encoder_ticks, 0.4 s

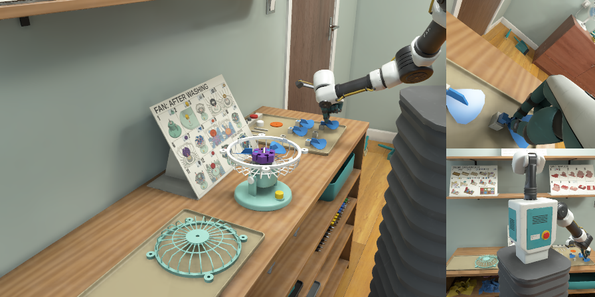R joints -7 47 63 9 -75 110, 218 -709 51, -4 -8 -100, -43 -90 9, 0, tips 15 42 124, 16 54 126, 6 44 64, -10 41 57, -21 40 52. Torso joints 455. Base. Camera 451 877 627, 11 -91 -41, -99 -11 -2
1973,2581,2769,2147,1191,3300,0,15,42,124,16,54,126,6,44,64,-10,41,57,-21,40,52,455,0,0,2048

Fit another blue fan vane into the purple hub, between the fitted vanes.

1957,2598,2797,2166,1175,3306,0,16,54,120,18,41,121,6,45,63,-10,42,56,-22,42,51,455,0,0,2048
